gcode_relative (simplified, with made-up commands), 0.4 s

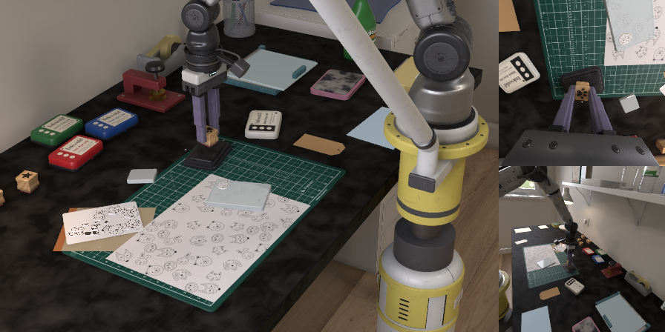R 404 105 55, 0 0 -100, 14 99 0, 25. Camera -397 1226 814, 46 -72 -52, -85 -52 -3

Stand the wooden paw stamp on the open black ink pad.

G91 G1 X-0.3 Y-0.8 Z-7.5 A0.0 B0.0 C0.0 S0.0
